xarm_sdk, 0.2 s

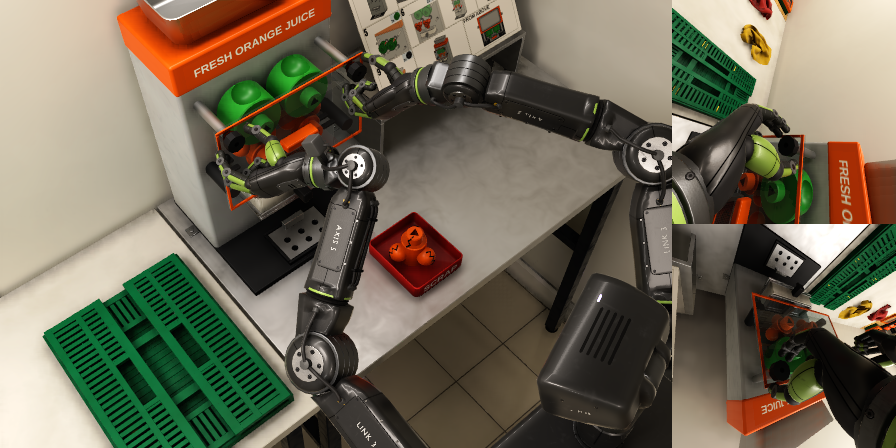R 686 -126 404, 100 1 1, 0 58 -82, 45, tips 15 17 125, 24 77 125, 6 77 125, -10 40 66, -21 39 60. L 685 129 405, 100 1 0, 1 -86 50, 45, tips 15 -17 125, 24 -77 125, 6 -77 125, -10 -40 66, -21 -39 59. Base. Camera -80 509 1305, 48 -36 -80, -62 -78 -2
right.set_servo_cartesian([686.4, -126.1, 404.2, -89.4, 35.3, -89.0])
right.set_gripper_position(398)
right.move_thumb(15.5, 16.8, 124.6)
right.move_index(24.0, 76.8, 125.5)
right.move_middle(6.3, 76.7, 124.9)
right.move_ring(-9.9, 40.4, 65.8)
right.move_little(-21.5, 39.2, 59.6)
left.set_servo_cartesian([684.6, 128.7, 405.3, 89.7, -59.7, 90.7])
left.set_gripper_position(395)
left.move_thumb(14.6, -17.2, 124.7)
left.move_index(23.8, -76.6, 125.1)
left.move_middle(6.3, -77.2, 125.3)
left.move_ring(-9.9, -40.4, 65.8)
left.move_little(-21.2, -38.7, 59.5)
base.move(0.0, 0.0, 0.0)

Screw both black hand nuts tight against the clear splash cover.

right.set_servo_cartesian([686.6, -126.1, 404.0, -89.4, 35.5, -89.0])
right.set_gripper_position(238)
right.move_thumb(15.5, 28.8, 124.6)
right.move_index(24.0, 64.8, 125.5)
right.move_middle(6.3, 65.7, 124.9)
right.move_ring(-9.9, 40.3, 65.9)
right.move_little(-20.9, 39.5, 59.1)
left.set_servo_cartesian([684.4, 129.2, 405.8, 89.4, -59.9, 91.0])
left.set_gripper_position(224)
left.move_thumb(14.6, -30.2, 124.7)
left.move_index(23.8, -64.6, 125.1)
left.move_middle(6.3, -65.2, 125.2)
left.move_ring(-10.0, -40.1, 65.3)
left.move_little(-20.9, -38.7, 59.5)
base.move(0.1, 0.0, 0.0)
